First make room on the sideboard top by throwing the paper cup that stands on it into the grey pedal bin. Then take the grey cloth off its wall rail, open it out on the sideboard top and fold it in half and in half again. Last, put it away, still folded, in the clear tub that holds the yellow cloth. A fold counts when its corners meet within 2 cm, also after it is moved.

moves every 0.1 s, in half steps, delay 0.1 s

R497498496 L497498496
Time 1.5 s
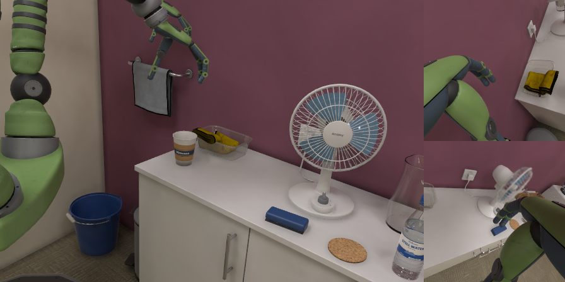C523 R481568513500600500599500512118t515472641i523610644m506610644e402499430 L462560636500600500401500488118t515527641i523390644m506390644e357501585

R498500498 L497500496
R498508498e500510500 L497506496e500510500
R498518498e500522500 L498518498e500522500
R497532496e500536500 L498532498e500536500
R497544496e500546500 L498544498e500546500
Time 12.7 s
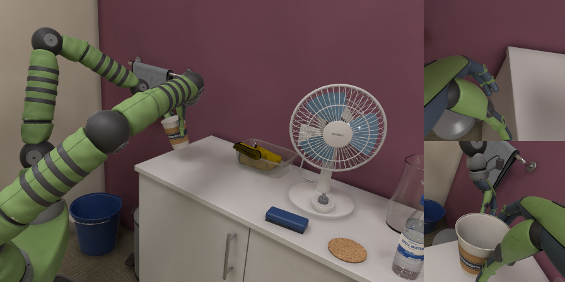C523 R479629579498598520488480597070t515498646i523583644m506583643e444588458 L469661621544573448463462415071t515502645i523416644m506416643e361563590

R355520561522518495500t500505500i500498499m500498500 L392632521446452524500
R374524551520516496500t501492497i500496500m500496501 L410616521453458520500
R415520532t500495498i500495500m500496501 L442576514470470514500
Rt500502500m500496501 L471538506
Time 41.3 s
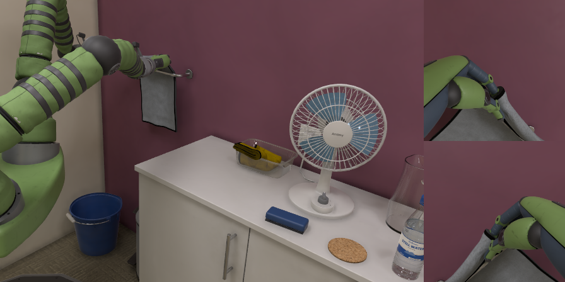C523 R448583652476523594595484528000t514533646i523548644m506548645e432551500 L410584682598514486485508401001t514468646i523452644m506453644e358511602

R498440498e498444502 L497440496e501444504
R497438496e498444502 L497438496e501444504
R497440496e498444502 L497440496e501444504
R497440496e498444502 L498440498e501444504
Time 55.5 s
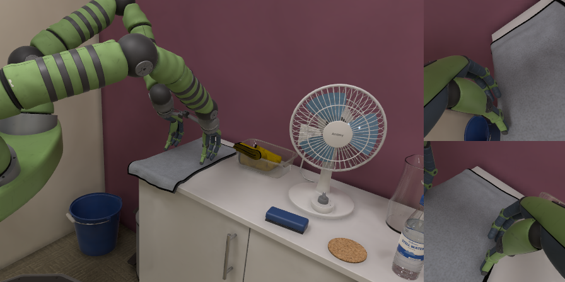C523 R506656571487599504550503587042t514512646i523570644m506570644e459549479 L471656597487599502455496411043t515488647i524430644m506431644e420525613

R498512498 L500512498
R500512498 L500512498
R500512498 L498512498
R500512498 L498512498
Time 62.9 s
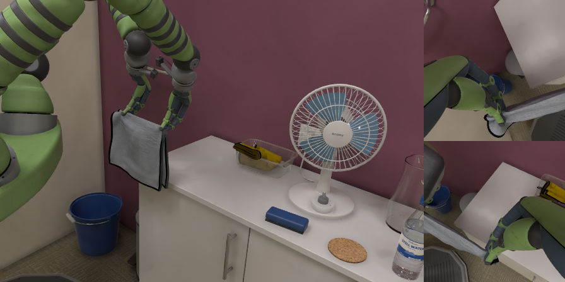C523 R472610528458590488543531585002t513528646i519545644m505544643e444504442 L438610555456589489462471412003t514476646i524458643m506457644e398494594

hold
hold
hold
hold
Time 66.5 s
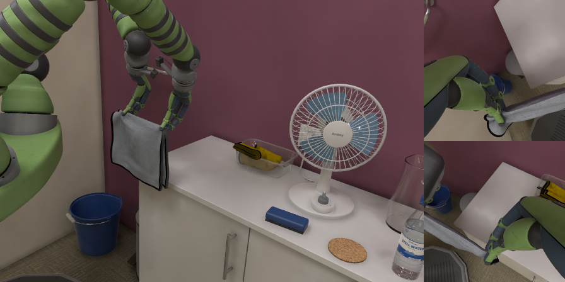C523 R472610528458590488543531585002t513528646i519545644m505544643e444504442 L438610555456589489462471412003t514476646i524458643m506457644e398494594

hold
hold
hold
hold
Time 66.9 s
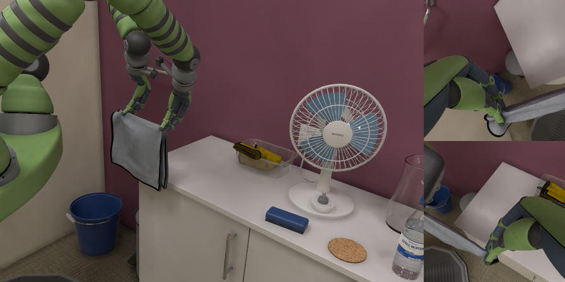C523 R472610528458590488543531585002t513528646i519545644m505544643e444504442 L438610555456589489462471412003t514476646i524458643m506457644e398494594

hold
hold
hold
hold
R526516519495498503500 L525516519495500503500
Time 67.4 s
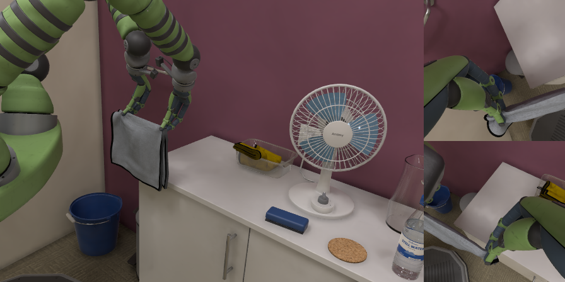C523 R472610528458590488543531585002t513528646i519545644m505544643e444504442 L438610555456589489462471412003t514476646i524458643m506457644e398494594

R553536540491498506500 L554536542491498506500
R577552566489498506500 L577552566489498508500
R586558580491498506500 L585558582
R584560591 L585562593e550564551
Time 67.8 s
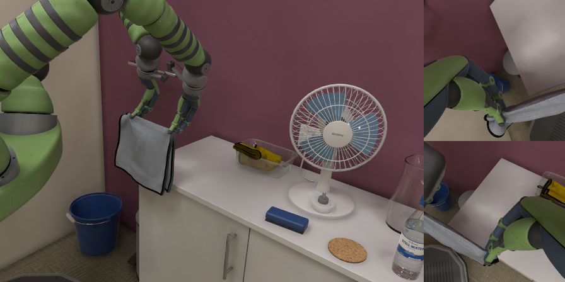C523 R482617536455588484541537583002t513528646i519545644m505544643e451515453 L448616563453587484464465413003t513476646i523458643m506457644e404500599

R579566594 L580566600498500500500
R575578593 L576578599
R569590588 L571590593500500500500
R563602579 L563604585
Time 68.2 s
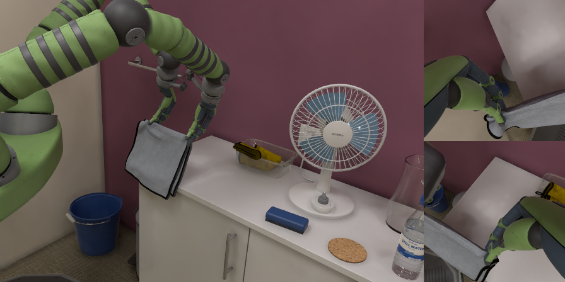C523 R494628551454587482540538583002t513528646i519545644m505544643e458534469 L460627578452586483465464414003t513476646i523458643m506457644e412510606

R555612568 L554614574e561592536
R546612556 L545616560e556592533
R536608546 L535610550
R528596535 L528600537
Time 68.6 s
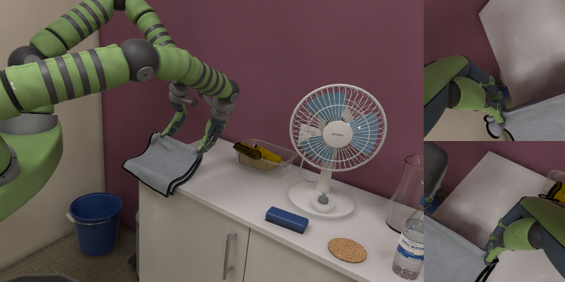C523 R503645561454587482540538583002t513528646i519545644m505544643e460557481 L468645588452586483465464414003t513476646i523458643m506457644e421524611

R519582525 L520586528
R511556514 L512560518
hold
L501512504
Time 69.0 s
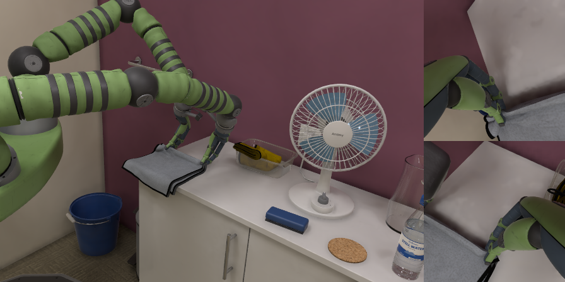C523 R505656565454587483540538583002t513528646i519545644m505544643e458571487 L471656592452586483465464414003t513476646i523458643m506457644e425532612

R500502498
hold
hold
hold
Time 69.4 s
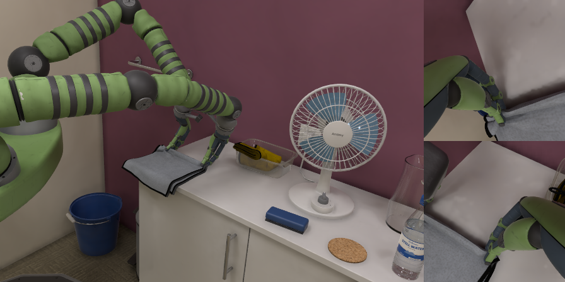C523 R505657565454587483540538583002t513528646i519545644m505544643e458572488 L471656592453586483465464414003t513476646i523458643m506457644e425532613

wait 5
Lt503474499m499508496
Lt502483500i498503497m500501498
Lt502497500i501489500m500488499
Lt501506500i500481501m500486499
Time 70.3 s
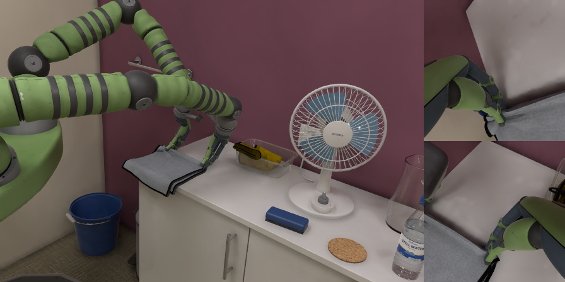C523 R505657565454587483540538583002t513528646i519545644m505544643e458572488 L471656592453586483465464414006t514474647i524454643m506453643e425532613

Lt501509500i499481501m500483500
Li499487501
Lt500503500i499496500m500494501
hold
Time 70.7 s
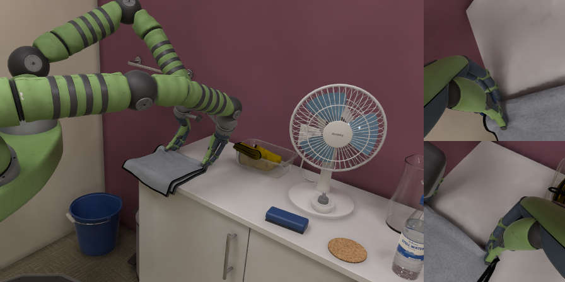C523 R506657565454587483540538583002t513528646i519545644m505544643e458572488 L471656592452586483465464414032t515482647i523435644m506436644e425532613

L500490500t500502500i500499500m500497500
L503464504m500498500
L500436510500502498500e472466504
L483416518497510496500
L461416527493520495500
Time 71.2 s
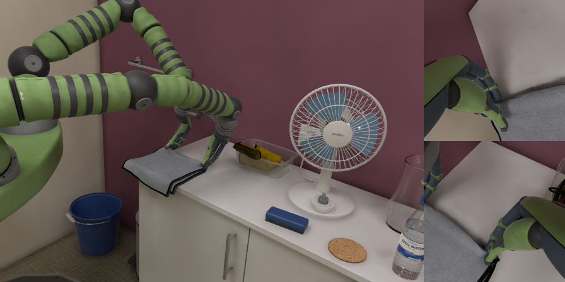C523 R506657565454587483540538583002t513528646i519545644m505544643e458572488 L471651593453587484464464414035t515484647i523434644m506434644e422527613

L434442536486538491500
L416472546481554486500i500501500
L408496548478564482500m500501500
L405506544477570478500
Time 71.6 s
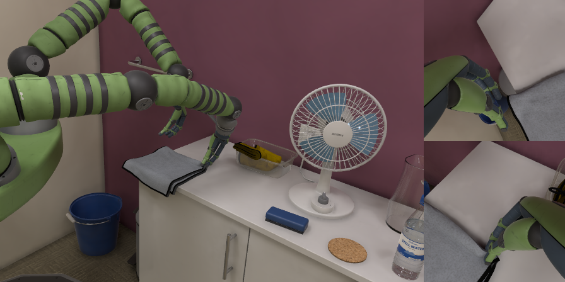C523 R505657565454587483540538583002t513528646i519545644m505544643e458572488 L462643599454588487446461426035t515484647i523435644m506434644e405516617

L407508536475570477500t500496500i500502499m500502499e383456525
L410508527474570475500t500499500i500501500m500501500e386462520
L414508518474570473500t500497500i500503499m500501499
L420508509475568470500t500501500i500499501m500499501
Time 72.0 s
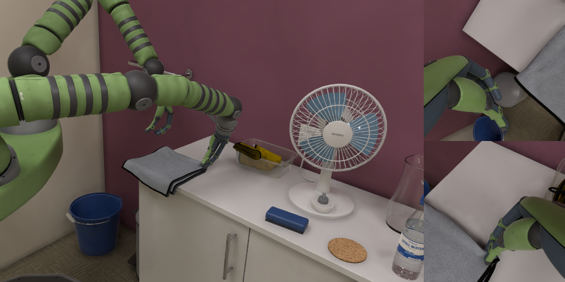C523 R506657565454587483540538583002t513528646i519545644m505544643e458572488 L449645606461592491418461457031t515482647i523436643m506436643e387509620

L426510497475566467500i500500501m500500501
L432510488474564463500t500500499m500499501
L438510478473560461500i500501500m500501500
L443510471473558459500t500499500
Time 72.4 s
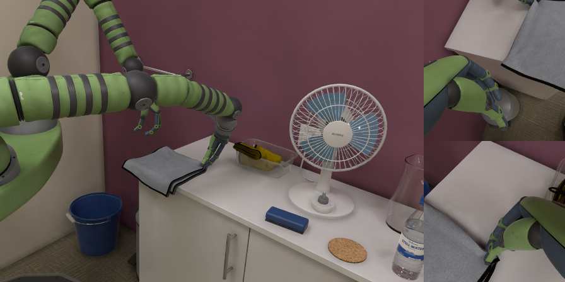C523 R505657565454587483540538583002t513528646i519545644m505544643e458572488 L438647606475596490404474494031t515481647i523436644m506435644e375507622

L447512460472554455500e400554558
L451512453471552451500
L456512446469548447500
L461510441468546443500
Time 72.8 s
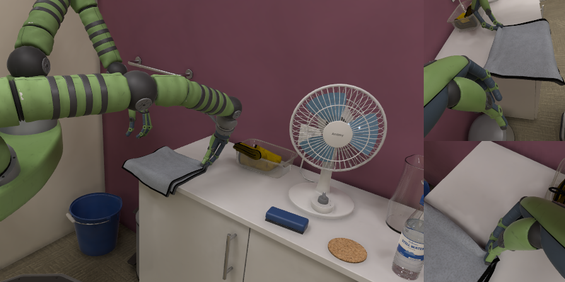C523 R505657565454587483540538583002t513528646i519545644m505544643e458572488 L432649600494598481403499525030t515481647i523437644m506436644e360516630

L468512435465542442500
L472514432463538440500
L479514427463534440500e439638562
L482516422461530439500
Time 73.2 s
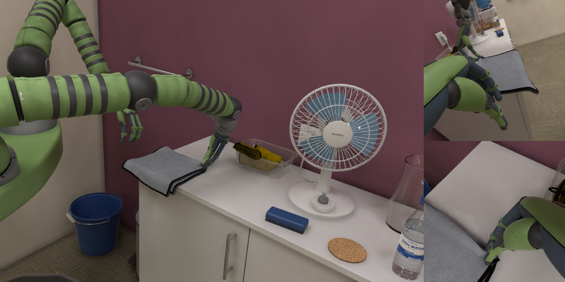C523 R505657565454587483540538583002t513528646i519545644m505544643e458572488 L428651589517591462417534543030t515482647i523437644m506436644e350532640

L485516419459528439500
L487516421459526441500
L490512441471518457500
hold
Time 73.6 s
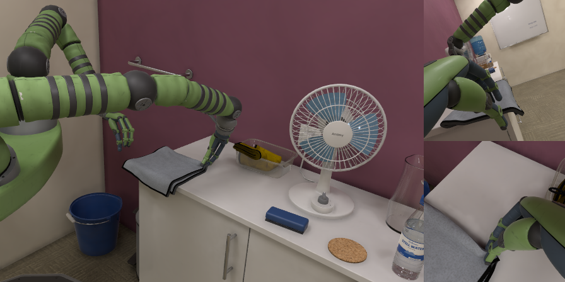C523 R505657565454587483540538583002t513528646i519545644m505544643e458572488 L427652576536571440440567543030t515482647i523437644m506436644e344557647

L496502482
hold
hold
hold
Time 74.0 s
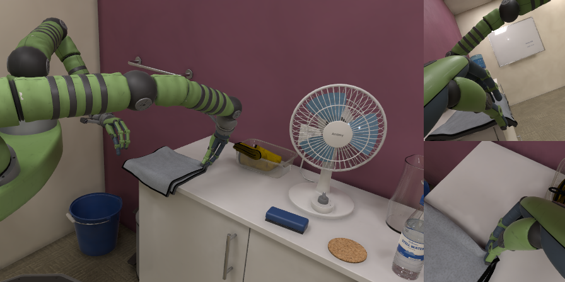C523 R506657565454587483540538583002t513528646i519545644m505544643e458572488 L427653573539566436446573541030t515482647i523437644m506436644e343560648

R498496509504500491500
R500496520508500480500
R500494529513500473500
R498494531514498470500
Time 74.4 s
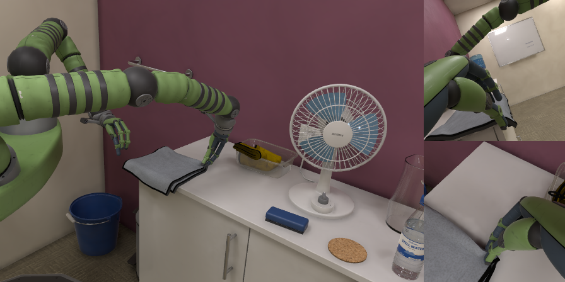C523 R506657567461591485543532584002t513528646i519545644m505544643e458567487 L427653573539566436446573541030t515482647i523437644m506436644e343560648

R499494523512498477500
hold
R499496504
hold
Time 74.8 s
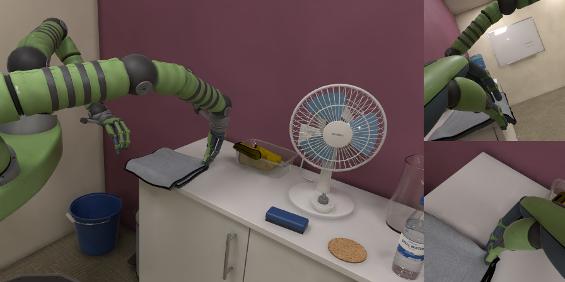C523 R507656571470595489545524586002t513528646i519545644m505544643e458561486 L427653573539566436446573541030t515482647i523437644m506436644e343560648

hold
hold
L498498498
hold
R498498500
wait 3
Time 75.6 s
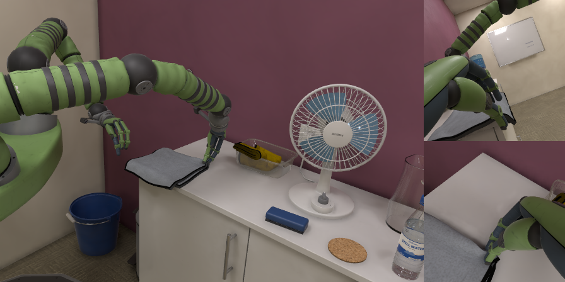C523 R507656571470595490545524586002t513528646i519545644m505544643e458561486 L427653573539566436446573541030t515482647i523437644m506436644e343560648

R500498498
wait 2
Rm500493496
Rt503517499i501490494m501499497
Rt502503500i503505498m501510499
Rt501493500i503515499m500515500
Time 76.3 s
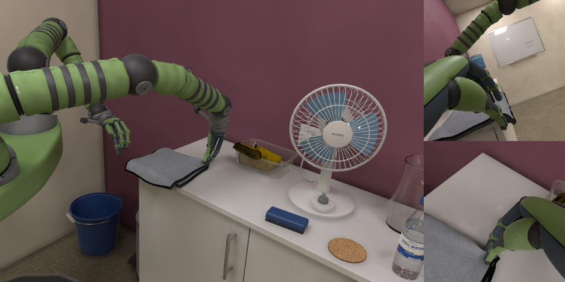C523 R507656571470595490545524586003t515530646i522548644m506548643e458562486 L427653573539566436446573541030t515482647i523437644m506436644e343560648

Rt500490500i501515500m500515501
Rt500490500m500509501
Rt500496500i500503500m500503500
Rt500499500
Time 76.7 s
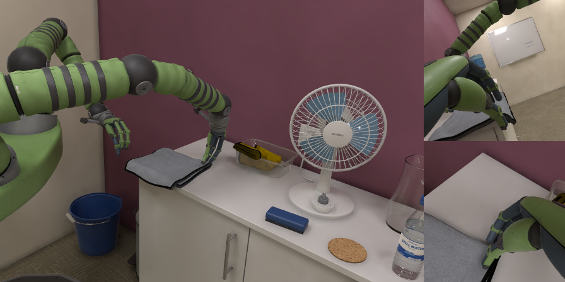C523 R507657571470595490545524586027t515520647i523562644m506562643e458562486 L427653573539566436446573541030t515482647i523437644m506436644e343560648

R498494498t500497500i500502500m500502500
R500470498502500500500
R500442498505502497500m500502500
R493426485511502492500
R481424469518504486500
